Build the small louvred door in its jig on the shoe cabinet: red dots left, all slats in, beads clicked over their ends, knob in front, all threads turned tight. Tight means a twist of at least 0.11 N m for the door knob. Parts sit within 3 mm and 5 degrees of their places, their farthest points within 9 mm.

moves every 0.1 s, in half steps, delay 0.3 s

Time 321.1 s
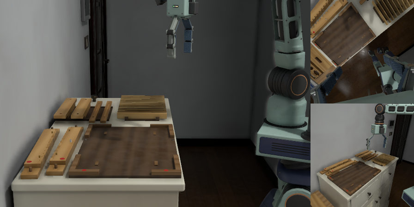C515 R517548594500600499540501592138e600487621

hold
B502500505
B508500517
B517500532
B524501546
B530501558
B533502566
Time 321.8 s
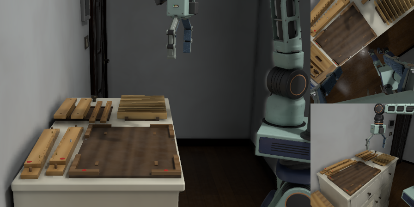C515 R516548590499600499535501594138e597487621

B534502568
B533502566
B531501561
B526501552
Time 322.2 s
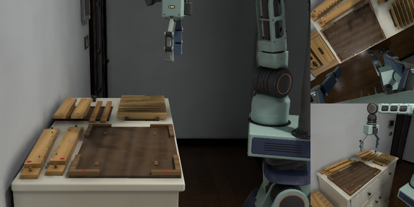C515 R511548575500600499517501599138e585487621

B519501538
B511500523
hold
hold
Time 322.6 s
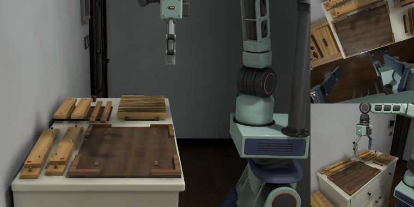C515 R509548562500600500501500600138e574487619

hold
hold
hold
hold
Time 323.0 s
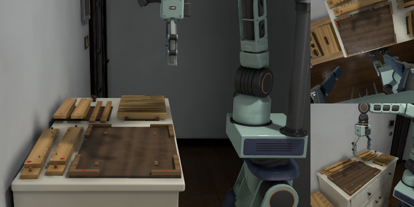C515 R509548561500600499499501600138e574487619

R494504502500504500460
R484510503500508500460
R471518506500516500460
R460526508500522500460
R449534511500528500460
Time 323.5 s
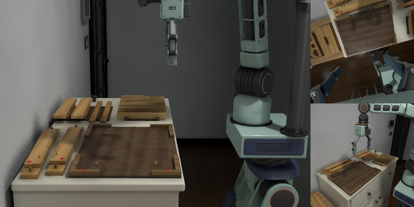C515 R508549561500600499502501600134e573487618

R441540513500534500460
R436542514500536500467
R436540514501536502500
R436540514500536503500
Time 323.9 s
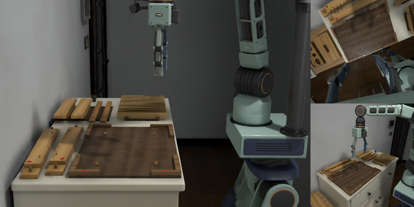C515 R498555563500600499520500598080e567489614

R438542513500536503500
R436542514500536500500
R438542513500536500500
R438540513500536503500
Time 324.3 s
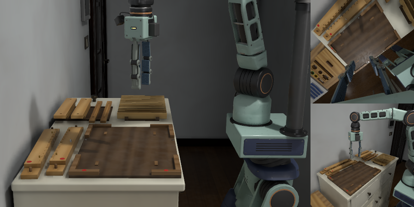C515 R484564566500600500546500589055e559492609

R439540514500534503500
R438540513500534503500
R435542513500536500500
R436542514500536500500
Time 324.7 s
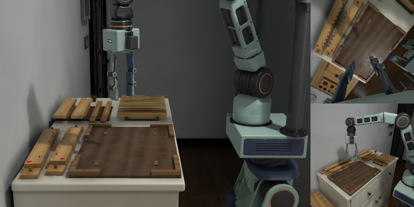C515 R470573569500600500569500573055e548497604

R438542516500536503500
R439540514500536503500
R439540512500536503500
R438542513501536502500
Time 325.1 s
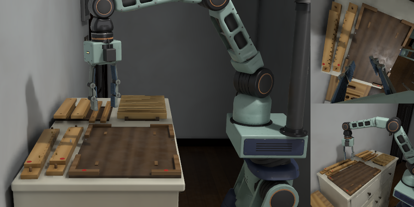C515 R456582572501600500586500551055e537505600

R438542513500534500500
R439542512498532501500
R445540512500530503500
R456538510500526503500
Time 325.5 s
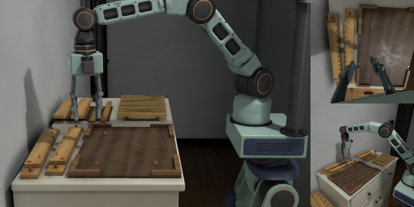C515 R443591574500600500597500526055e525516597

R467538507500520503500
R480532504498510501500
R491520502500504500500
R497508500
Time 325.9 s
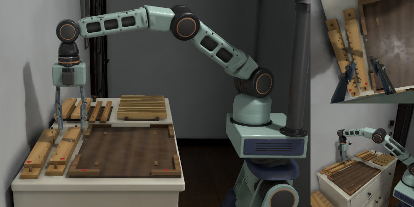C515 R431600577500600500600500505055e516527597

hold
hold
hold
R500510500
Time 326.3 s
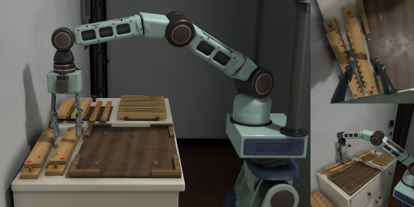C515 R429604577500600500600500501055e515529597

R499522498498500501500
R499532498
R499532498
R499528498
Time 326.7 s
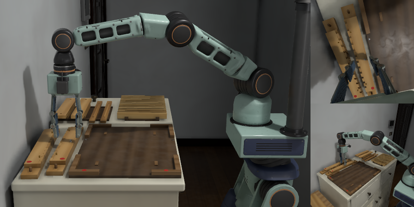C515 R429606577500600500600500501055e515529596

R500520500
R500510500
hold
hold
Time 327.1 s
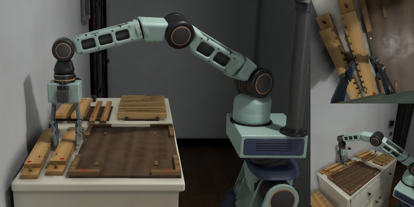C515 R429612577499600499600501501055e514530596

R500500500500500500477
hold
hold
hold
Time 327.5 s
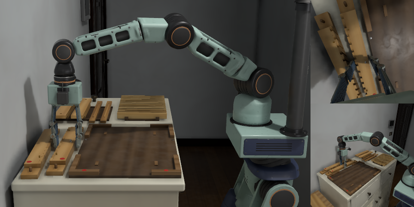C515 R429613577499600499600501501052e514530596

hold
hold
hold
hold
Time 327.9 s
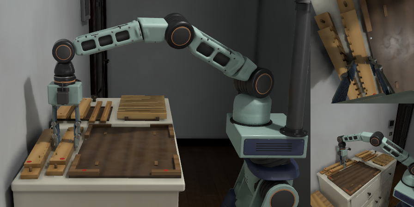C515 R429613577499600499600501501044e514530596

R500490500
R501476502
R501454502
R506436501
R524438501
R547452500
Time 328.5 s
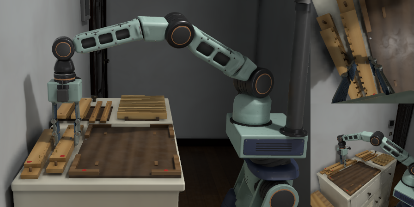C515 R429608577499600499600501501044e515529596

R572470499
R592486501
R601496502
R603498502
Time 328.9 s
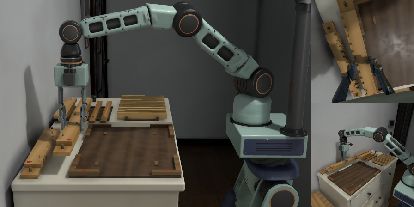C515 R439598577499600499600501501044e524517597

R605500501
R605500501
R605500501
R605500501
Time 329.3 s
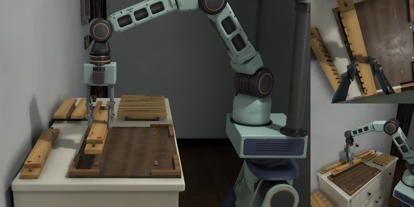C515 R461598577498600499600502501044e543501600

R603500502
R602500501
R597504500
R587512501
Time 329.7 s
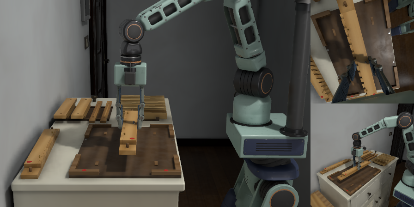C515 R484598578498600499600502501044e560492607

R564524502
R541534499
R518530500
R506520501
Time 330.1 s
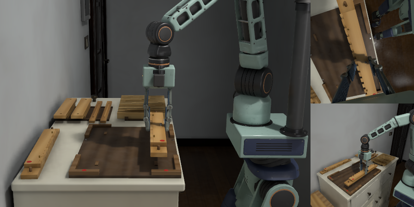C515 R503601578499600499600501501044e570488615

hold
hold
R499498498
hold
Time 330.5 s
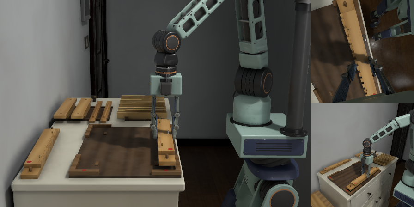C515 R506606578499600500600501501044e569488614

R500500500
R499504498497500500500
R496508498
R496510498497500500500
R499508498
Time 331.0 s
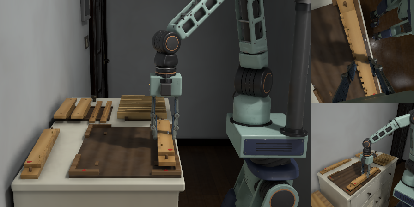C515 R505607578499600499600501501044e569488614

R501506502
R501504504
R501504504503500500500
R501504502504500499500
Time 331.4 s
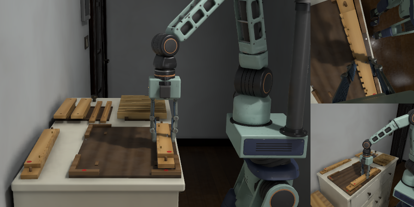C515 R505609577500600497600500501044e568489613

R503504497
R504504499
R504506502
R501508502
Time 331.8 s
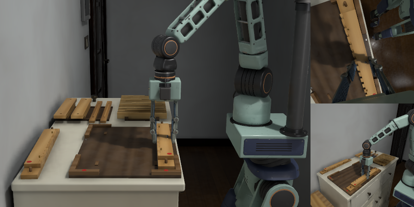C515 R505610578500600499600500501044e567489612

hold
hold
R502502499500500500511
hold
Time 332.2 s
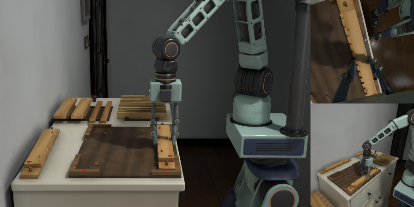C515 R505611578500600499600500501044e567489612

R500502500
hold
hold
hold
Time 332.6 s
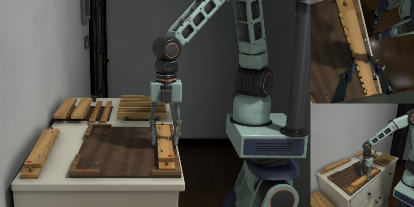C515 R506611578500600499600500501055e567489612

R500490500
R500478500
R496460501
R487450500
R463456497501500502500
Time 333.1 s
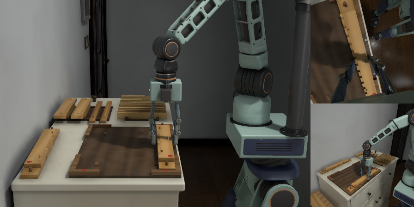C515 R506609578500600499600500501055e568489613

R438470494501500504500
R417486494e464516460
R401496494499498506500e451522450
R397502492501498507500
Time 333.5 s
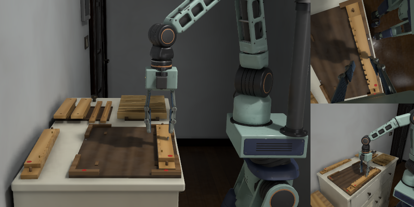C515 R498600577498600500600502501055e567489613

R398500494501498507500
R396500493498498507500
R396502493498498507500
R397502492499500508500
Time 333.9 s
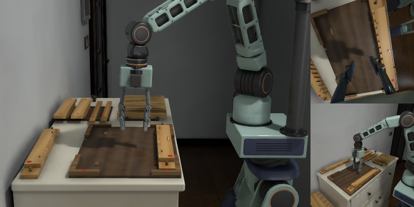C515 R476599576495600500600505503055e555495603

R397502492499500508500
R400502492499498508500
R397502492499498508500
R397500492
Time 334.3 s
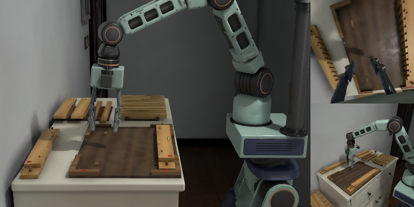C515 R453599574490600499599510503055e541504597

R398500494501498507500
R403504493499498508500
R413506492498498507500
R430514494498500507500
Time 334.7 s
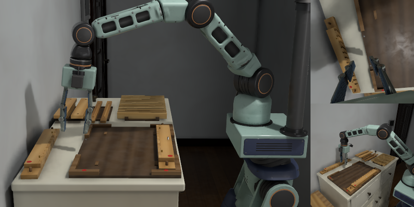C515 R431599573487599500599513505055e524518594

R446522495499500506500
R471518496
R487516497
hold
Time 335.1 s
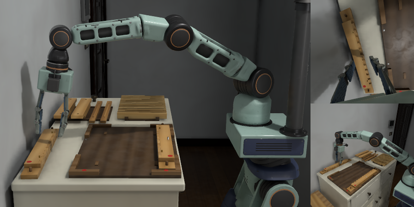C515 R415602571483599499598517505055e511535595

hold
hold
R500500500
R498502501
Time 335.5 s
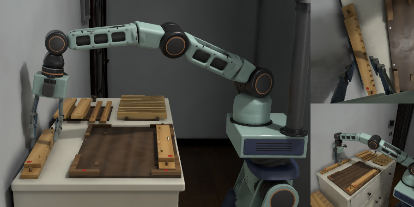C515 R414604571483598499598518505055e510537595

R497510500
R497518500
R494526499498500501500
R494530499
R496526501
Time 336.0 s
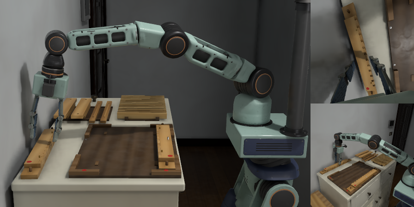C515 R413606571482598499598518505055e510538595

R497518500
hold
R500502500
hold
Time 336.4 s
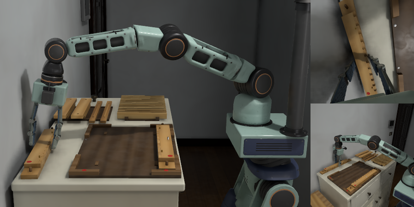C515 R412611571482598498598518505055e509539595

R499500498500500500477
hold
hold
hold
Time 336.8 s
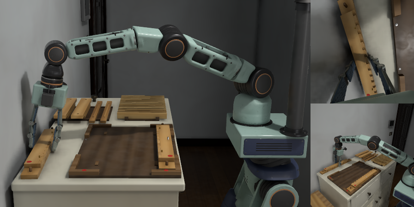C515 R412612571482598498598518505055e509540595

hold
hold
hold
hold
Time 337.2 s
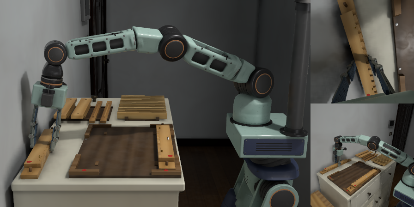C515 R412612571482598498598518505046e509540595

R501490502
R504474502
R511450501
R521434501
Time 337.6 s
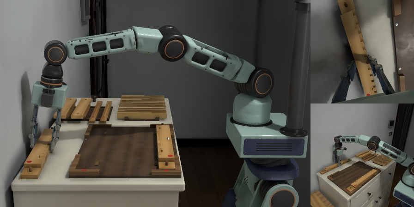C515 R412612571482598498598518505045e509539595

R544436505
R566452510502502499500
R588474515502504499500
R602492519500504500500
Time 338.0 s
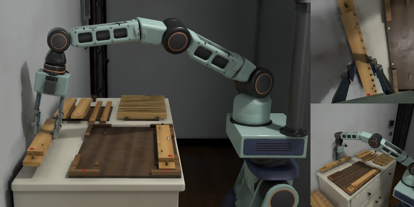C515 R417600571482598498598518505045e515529595

R605504519500504500500
R599512519500504497500
R574528514502504496500
R547536510
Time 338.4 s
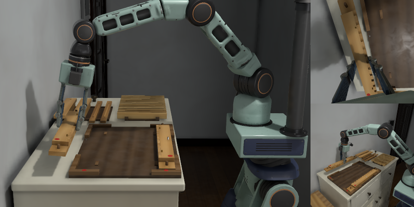C515 R438597575480598498598520502045e534509596

R522534505
R510524502
R503512500
hold
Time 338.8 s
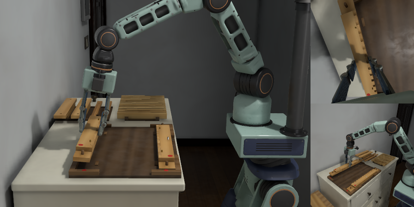C515 R450604577482598499598518501045e541503597

hold
R500500497498500491500
R501504494496500485500
R497508497497500490500
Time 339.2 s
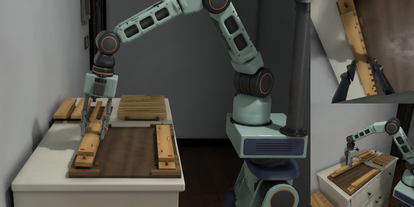C515 R450605577482598499598518501045e541504597

R500508500
R503504503
R501504504
R500504503503500500500
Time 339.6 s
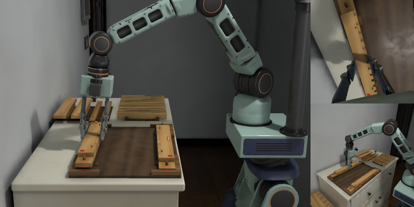C515 R450607577489599497599511500045e537506597

R497504500
R497504500503500500500
R497504500
R500506500
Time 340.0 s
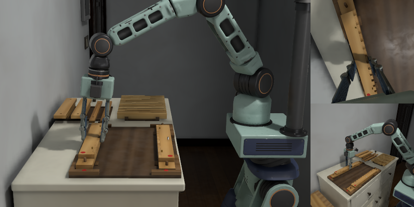C515 R450608577489599499599511501045e536507597

R500508500
R501506502
R503500500
R503500500
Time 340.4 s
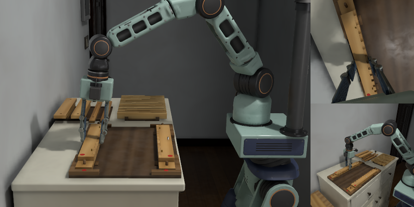C515 R449610577489599499599511501045e536508596

R503500500
hold
hold
R500502500500500500510
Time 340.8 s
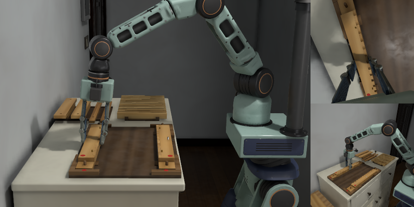C515 R450610577489599499599511501045e536507596

hold
hold
hold
hold
hold
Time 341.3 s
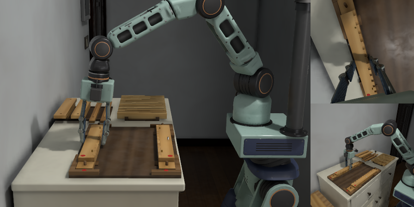C515 R450610577489599499599511501055e536507596

R501488502
R503476500
R504462505
R502456514499500498497
R494460539
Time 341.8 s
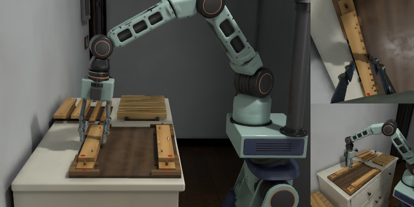C515 R450607577489599499599511501055e537506596

R486474564500500497500
R480488585
R476496596500500497500
R475500601500500497500
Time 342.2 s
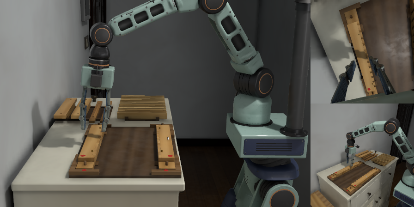C515 R449599585490599499599510501052e538504601

R474502603502500496500e471512527
R474502600e469516526
R474500600500500497500
R475500601500500497500
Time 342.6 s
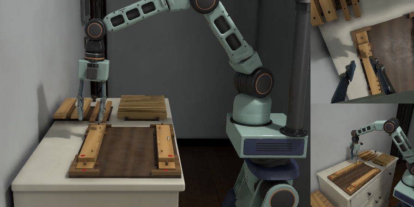C515 R443599607492600499600508501052e533505608

R474500600500500497500
R475502599500500497500
R475502601500500497500
R475500601
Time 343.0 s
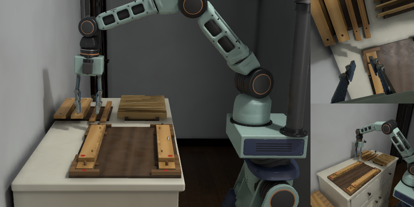C515 R437599629495600499600505501052e525509616

R474500600502500499500
R474500600500502497500
R475502599500500497500
R476504596502500499500
